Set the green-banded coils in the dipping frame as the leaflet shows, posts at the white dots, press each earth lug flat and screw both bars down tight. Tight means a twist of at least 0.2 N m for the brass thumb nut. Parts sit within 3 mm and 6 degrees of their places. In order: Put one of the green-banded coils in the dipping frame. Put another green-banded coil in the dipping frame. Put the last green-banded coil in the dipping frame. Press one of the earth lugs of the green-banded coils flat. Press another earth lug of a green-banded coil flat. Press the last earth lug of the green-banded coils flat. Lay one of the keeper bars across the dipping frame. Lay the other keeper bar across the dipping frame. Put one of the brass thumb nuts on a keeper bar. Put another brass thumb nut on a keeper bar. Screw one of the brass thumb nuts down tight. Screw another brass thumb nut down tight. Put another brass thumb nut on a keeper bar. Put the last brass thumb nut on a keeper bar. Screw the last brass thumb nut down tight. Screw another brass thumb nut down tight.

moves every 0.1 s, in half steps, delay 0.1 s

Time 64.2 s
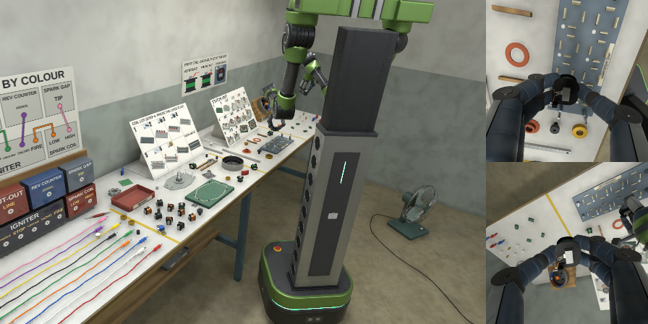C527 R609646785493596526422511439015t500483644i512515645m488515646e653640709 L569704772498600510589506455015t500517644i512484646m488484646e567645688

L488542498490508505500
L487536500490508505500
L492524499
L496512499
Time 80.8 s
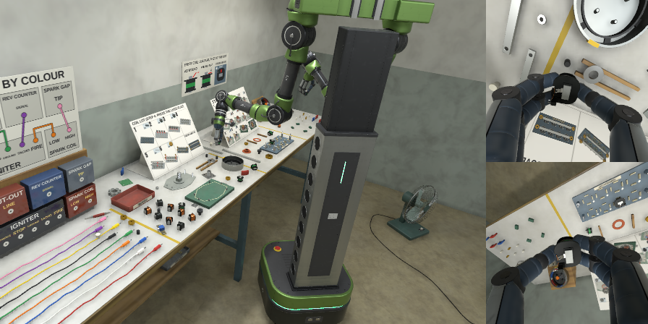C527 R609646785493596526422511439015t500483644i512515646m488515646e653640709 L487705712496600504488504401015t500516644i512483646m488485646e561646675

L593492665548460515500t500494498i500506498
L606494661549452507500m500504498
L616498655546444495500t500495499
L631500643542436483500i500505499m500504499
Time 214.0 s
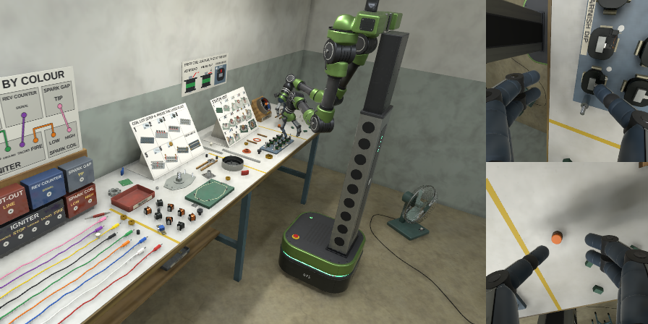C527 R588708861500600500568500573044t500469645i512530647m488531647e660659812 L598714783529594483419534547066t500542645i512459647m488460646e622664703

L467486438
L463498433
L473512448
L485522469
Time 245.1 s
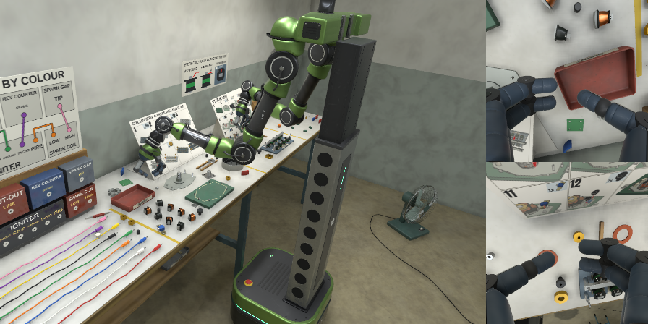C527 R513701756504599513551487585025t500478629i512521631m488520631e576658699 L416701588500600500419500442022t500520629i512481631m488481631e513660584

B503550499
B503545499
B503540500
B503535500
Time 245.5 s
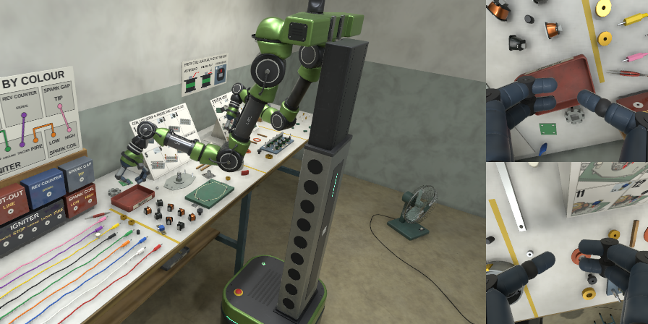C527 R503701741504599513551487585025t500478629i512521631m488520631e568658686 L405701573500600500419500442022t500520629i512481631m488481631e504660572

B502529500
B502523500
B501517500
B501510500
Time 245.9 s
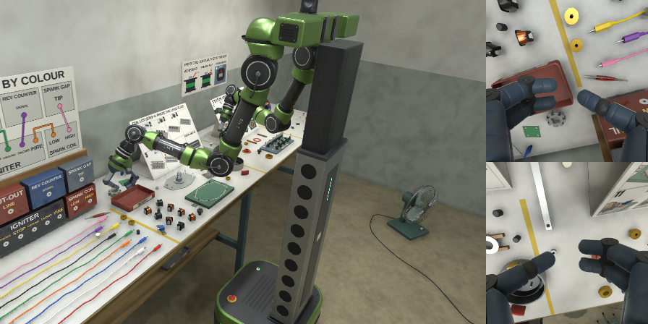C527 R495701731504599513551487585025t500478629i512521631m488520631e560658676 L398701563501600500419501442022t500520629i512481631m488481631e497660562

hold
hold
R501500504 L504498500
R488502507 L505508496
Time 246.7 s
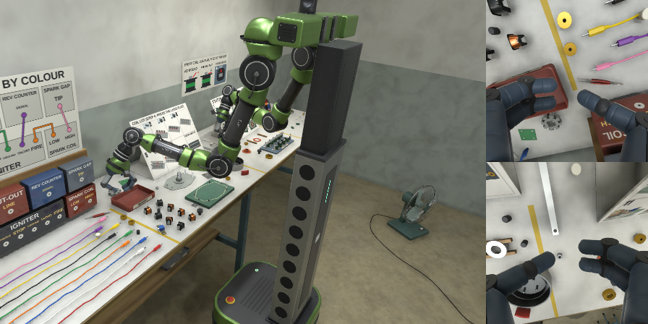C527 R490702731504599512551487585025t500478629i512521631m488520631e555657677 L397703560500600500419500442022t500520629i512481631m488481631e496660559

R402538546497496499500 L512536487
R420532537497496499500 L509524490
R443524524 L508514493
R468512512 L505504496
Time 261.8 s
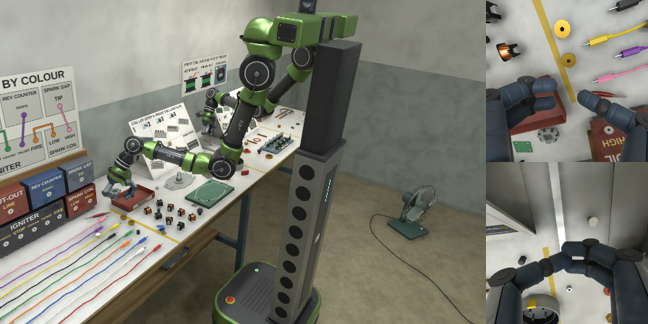C527 R471710738506599511548488587000t500497628i512503630m488503630e539645688 L399710557500600500419500441022t500520629i512481631m488481631e499661558

R502524499t500488501i500512501m500512501
R502536499t500483501i500515500m500515500
R501546497498500501500i500514500m500514500
R501554497m500508500
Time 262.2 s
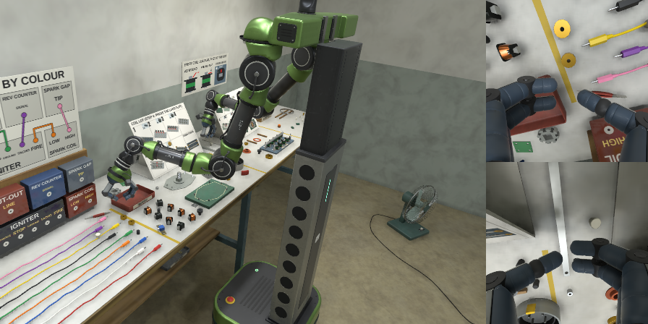C527 R471714738506599510548488587014t500484629i512514630m488514630e539645689 L399710557500600500419500441022t500520629i512481631m488481631e499661558

R501556497
R502556499499500503500
R502552499t500499500
R502550499
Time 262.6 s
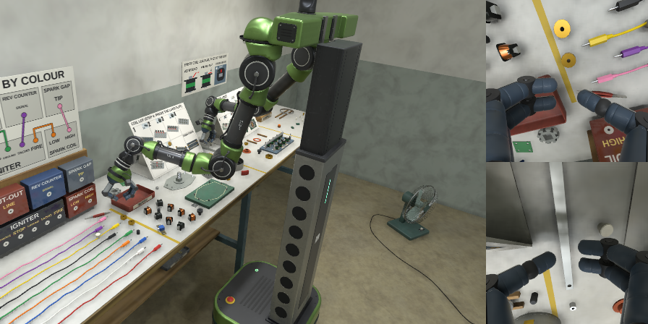C527 R470723738506599509548489587024t500479629i512520630m488520630e537643690 L399710557500600500419500441022t500520629i512481631m488481631e499661558

R502544499
R502538499
R502526499
R503518497
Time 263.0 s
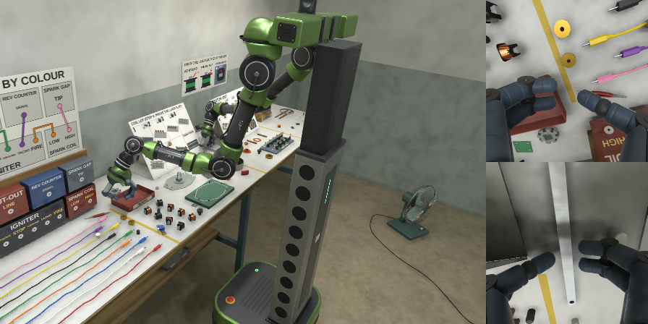C527 R470730738505599509548490587025t500478629i512520630m488520630e535640693 L399710557500600500419500441022t500520629i512481631m488481631e499661558

hold
hold
R504504499t500499501
Rt500499502
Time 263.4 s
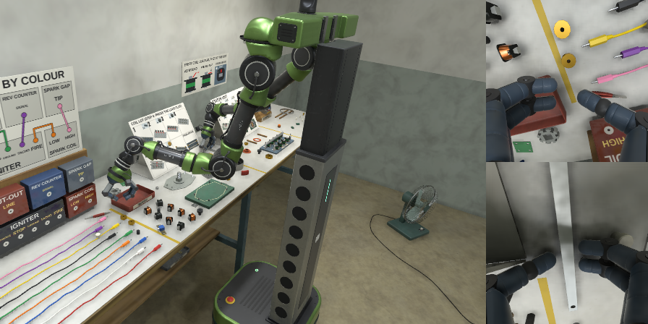C527 R470731737504599509548490587023t500480628i512520630m488520630e534639694 L399710557500600500419500441022t500520629i512481631m488481631e499661558

Rt500498502
hold
Rt500498502
R504504500498500501500t500497503
R504502500496500501500
R504502500494500502500
R504502500493500503500t500497503
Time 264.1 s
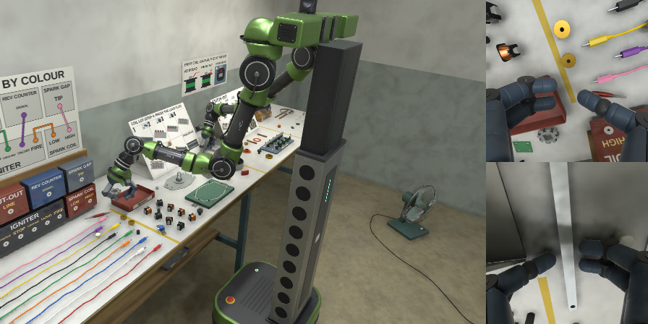C527 R470731738504600508548491587024t500479629i512520630m488520630e534638694 L399710557500600500419500441022t500520629i512481631m488481631e499661558

R504504500493500503500
Rt500496502
R504506500
hold
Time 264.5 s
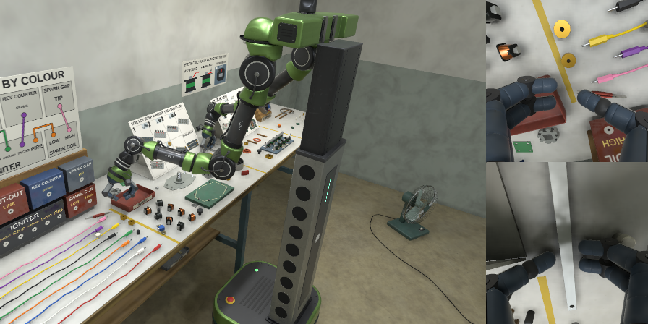C527 R470731738502600504548495588025t500478630i512520630m488520630e533636697 L399710557500600500419500441022t500520629i512481631m488481631e499661558

Rt500497502
hold
hold
R504502499t500504501i500496501m500495501
R504502499500502500500t500505500
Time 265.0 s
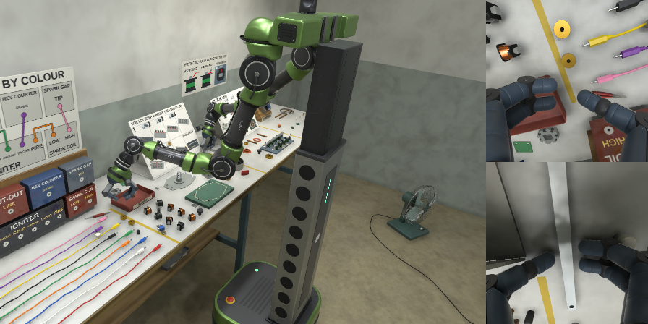C527 R470731738502600504548496588024t500478629i512520630m488520630e533635697 L399710557500600500419500441022t500520629i512481631m488481631e499661558

Rt500505500i500495500m500495500
Rt500505500i500495499m500494499
Rt500504501i500495500m500494500
Rt500504501i500495500m500495500
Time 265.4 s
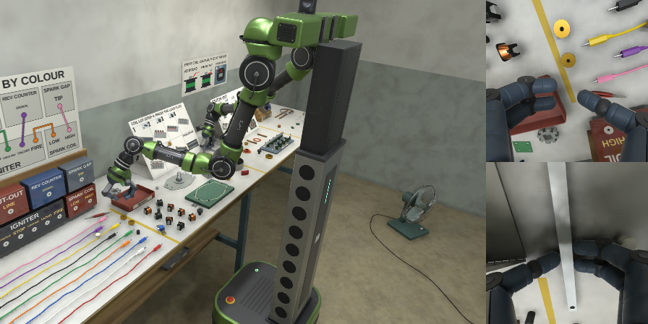C527 R470731738502600503549496587011t500485629i512514630m488513631e533636697 L399710557500600500419500441022t500520629i512481631m488481631e499661558

Rt500499500i500495500m500500499
Rt500502499i500499499m500497498
R504498499t500507496i500496497m500494497
R503494497t500512493i500493495m500491495
R503486497i500492495m500490495
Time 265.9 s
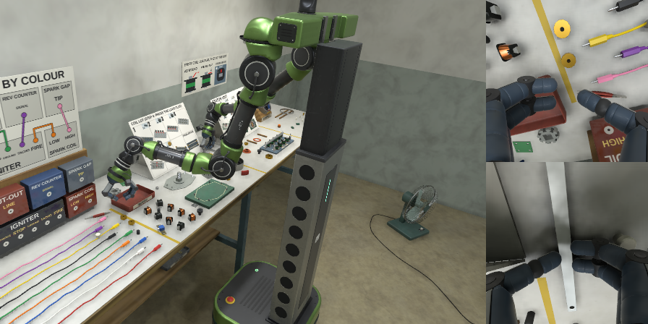C527 R470731738502600504549496587009t500486629i512512631m488512631e533636697 L399710557500600500419500441022t500520629i512481631m488481631e499661558

R503478497
R505470496t500507497i500493497
R502456499t500508496
R504444499t500509495i500492497
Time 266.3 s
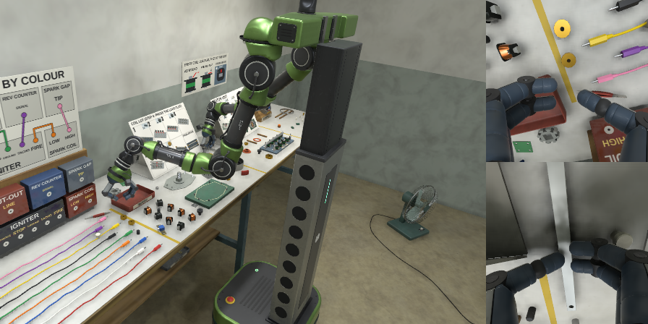C527 R470729738502600504549496587005t500489628i512511629m488511630e535638695 L399710557500600500419500441022t500520629i512481631m488481631e499661558

R502430499t500510494m500491496
R504422499
R504420499
R503434497500498500500
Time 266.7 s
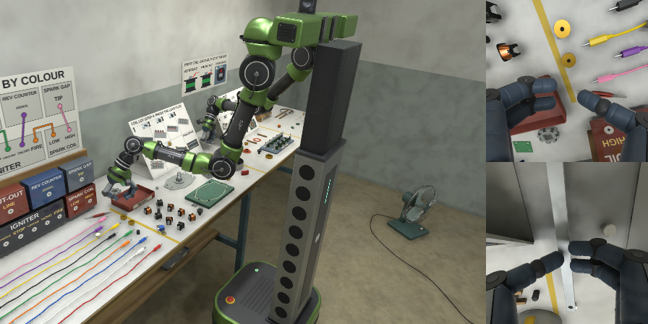C527 R470720738502600504549496587005t500488628i512510630m488510630e538642692 L399710557500600500419500441022t500520629i512481631m488481631e499661558

R502450499
R502470499
hold
hold
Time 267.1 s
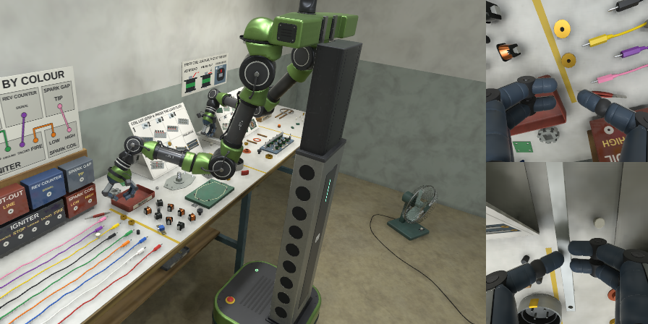C527 R471711738502600504548496588005t500488628i512510630m488510631e539644691 L399710557500600500419500441022t500520629i512481631m488481631e499661558

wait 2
Lt500503503i500498502m500498502
Lt500514512i500486511m500486511
Rt500511493i500492495m500491495 Lt500534518i500467517m500467517
Lt500545513i500458514m500458514
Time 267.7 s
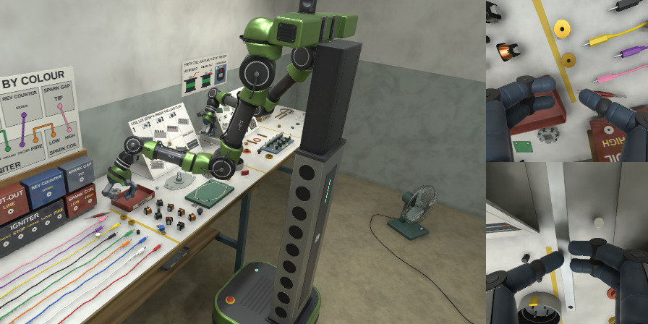C527 R471710738502600504548496588005t500488628i512510630m488510631e539644691 L399710557500600500419500441031t500525634i512477635m488477635e499661558

Lt500538504i500464505m500464505
hold
Lt500509498i500488498m500488498
hold
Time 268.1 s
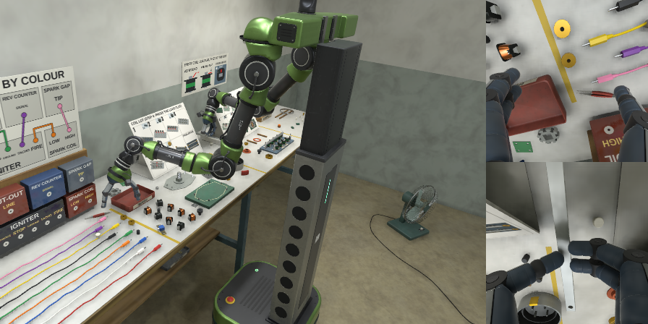C527 R471710738502600504548496588005t500488628i512510630m488510630e539644691 L399710557500600500419500441122t500572646i512433648m488433648e499661558

hold
L504500499t500492500i500508500m500509500
L503504497t500488500i500512500m500512500
L504508494t500489499i500510499m500510499
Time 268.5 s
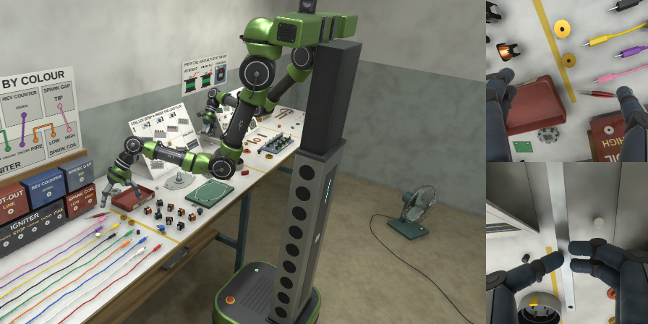C527 R471710738502600504548496588005t500488628i512510630m488510630e539644691 L399710557500600500419500441120t500570646i512432648m488432648e499661558

L505512492t500489499i500510499m500510499
L505516492t500489500i500511500m500511500
L507518491t500487500i500512500m500512500
L506520489501498502500t500487500i500512500m500512500
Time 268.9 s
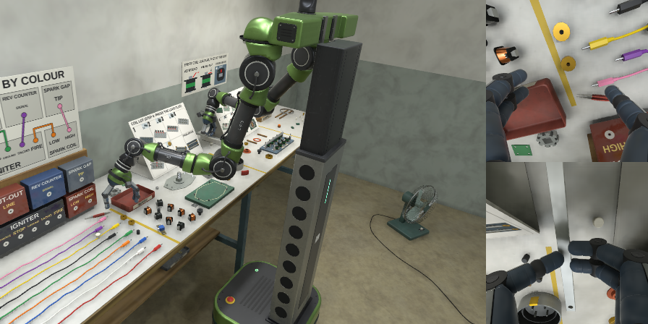C527 R471710738502600504548496588005t500488628i512510630m488510630e539644691 L399713556500600500419500441088t500553645i512448647m488448647e500661558

L506522489t500488500i500511500m500512500
L506522489t500488500i500512500m500512500
L507522491t500488500i500512500m500512500
L507524491t500488500i500512500m500512500
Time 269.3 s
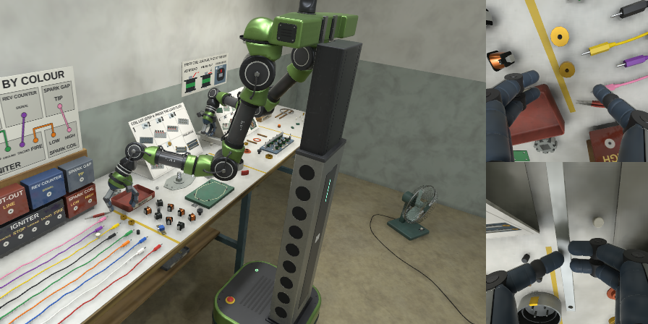C527 R471710738502600504548496588005t500488628i512510630m488510630e539644691 L400716555500600500420500441058t500537645i512462647m488462647e501662558

L507526491t500490500i500512500m500512500
L506532493t500495499i500504499m500504499
L504536494t500497500i500503500m500503500
L503538497t500496499i500503499m500503499
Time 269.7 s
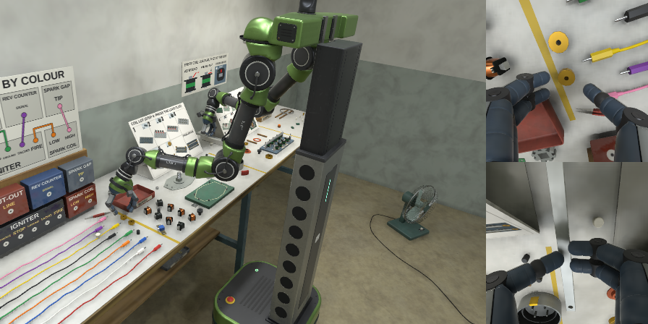C527 R471710738502600504548496588005t500488628i512510630m488510630e539644691 L401721554500600500420500441040t500528645i512471646m488471646e502662557

L501536497t500489497i500509498m500509498
L502528499t500499500i500501500m500501500
L502520499t500494499i500505499m500505499
Lt500505502i500498501m500497501
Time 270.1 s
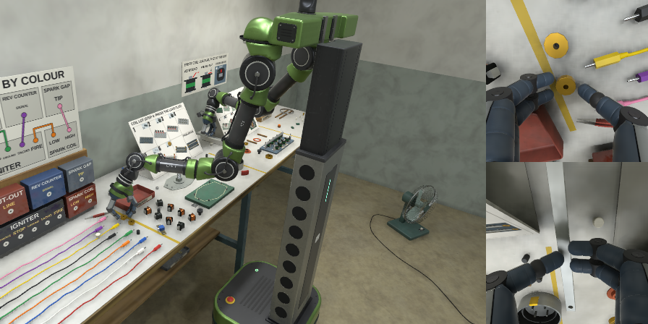C527 R471710738502600504548496588005t500488628i512510630m488510630e539644691 L401726553500600500420500441030t500523644i512476646m488476646e501662557

Lm500498501
hold
hold
Lt500496500i500503500m500504500
L502500499500502500500t500495500i500504500m500505500
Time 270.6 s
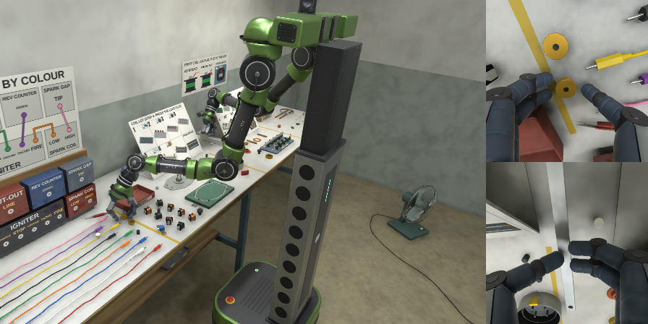C527 R471710738502600504548496588005t500488628i512510630m488510630e539644691 L401727554500600500420500441035t500526645i512475646m488475646e501662557

Lt500495500i500504500
Lt500495500i500504500m500505500
L502498499t500495500i500504500m500505500
Li500504500
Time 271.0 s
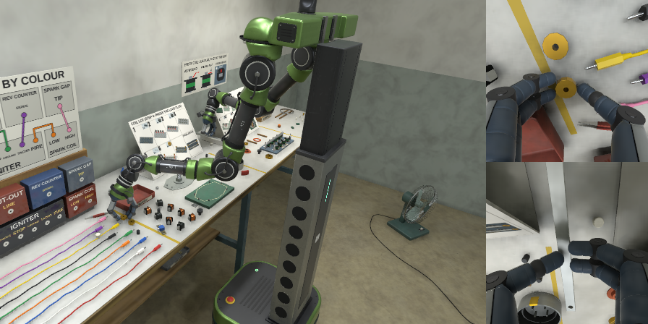C527 R471710738502600504548496588005t500488628i512510630m488510630e539644691 L401727554500600500419500441025t500521645i512479646m488480646e501662557

Lt500499500i500500501m500501500
Lt500495498i500503499m500503499
L502492499t500490495i500507497m500507497
L502484499t500488495i500509497m500509497
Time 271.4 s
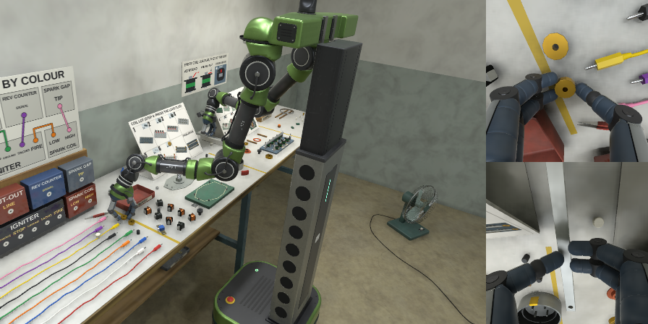C527 R471710738502600504548496588005t500488628i512510630m488510630e539644691 L401727554500600500419500441020t500518645i512481647m488482647e501662557

L502464499i500509497m500510497
L502444499500498500500i500510497
L502426499
L502420499
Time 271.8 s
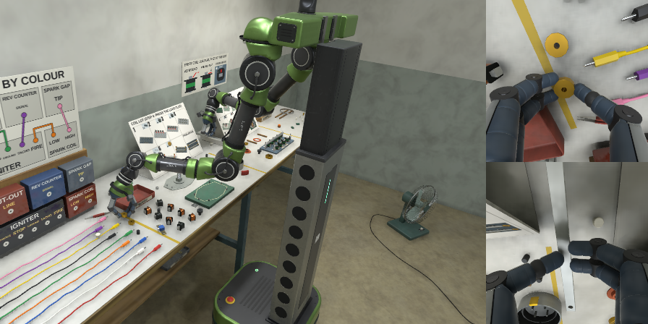C527 R471710738502600504548496588005t500488628i512510630m488510630e539644691 L401723554500600500419500441017t500516644i512481646m488483646e502662557

L502432499
L502450499
hold
hold
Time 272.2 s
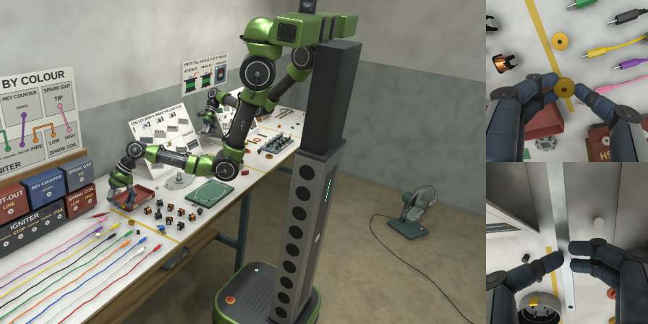C527 R471710738502600504548496588005t500488628i512510630m488510630e539644691 L401712554500600500420500441016t500516644i512482646m488484646e502662557

hold
hold
hold
R517496489 L502486499
R536492478 L502474499
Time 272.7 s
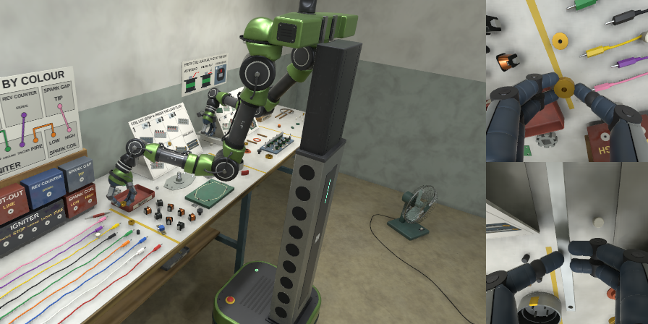C527 R471710738502600504548496588005t500488628i512510630m488510630e539644691 L401711554500600500420500441016t500516644i512482646m488484646e502662557

R570488458 L502458499
R597482441 L502452499
R621478426500498500500 L501452497
R628476419503494501500t500510494i500491494 L502458499
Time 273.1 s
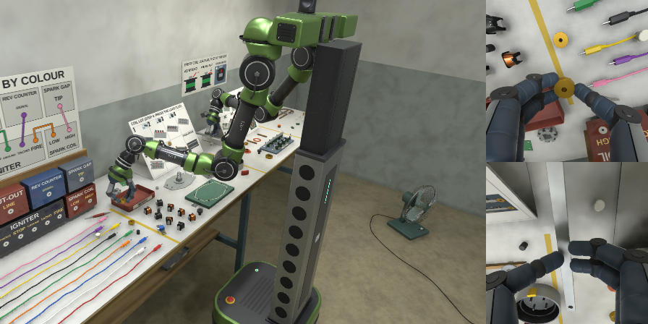C527 R478709733502600504548496588005t500488628i512510630m488510630e547651684 L401706554500600500420500441016t500516644i512482646m488484646e501662558

R603478427507486506500 L502470499
R565482441511478513500
R518488459517464517500
R483492472523452521500
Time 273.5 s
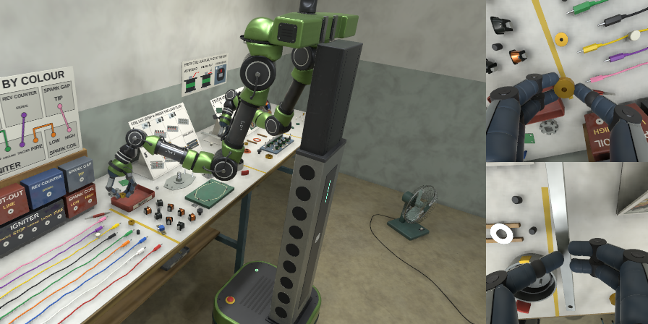C527 R496705721497600508541494591004t500488629i512510630m488510630e563661669 L401701553500600500420500440016t500516644i512482646m488484646e500662558

R462496478529442519500
R452496482531436518500
R452496480534432515500
R453496477537428514500
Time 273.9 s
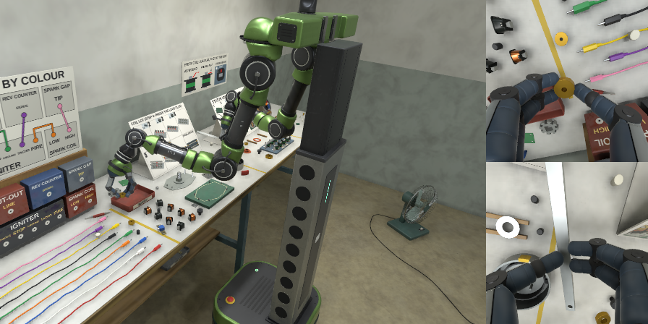C527 R491705718484597518518485597004t500488629i512509630m488509630e564661666 L401701554500600500420500441016t500516644i512482646m488484646e500661558

R456496474538424511500
R460496473540422508500 Lt500491497
R466496472540422504500
R470496471540422500500t500511493i500492495m500492497
